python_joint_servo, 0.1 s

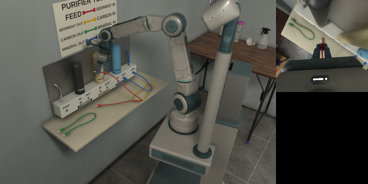R joints 29 14 33 100 -1 52 -23, 573 12 252, 26 12 -96, 42 -91 0, 13. Torso joints 429. Base. Camera -137 1039 928, 34 -76 -55, -91 -42 1
arm.servo_j([0.514, 0.242, 0.570, 1.749, -0.017, 0.916, -0.402])
arm.gripper.move(0.013)
torso.move(0.429)
base.move(0.000, 0.000, 0.000)

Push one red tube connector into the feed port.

arm.servo_j([0.354, 0.292, 0.519, 1.781, -0.136, 0.812, -0.072])
arm.gripper.move(0.000)
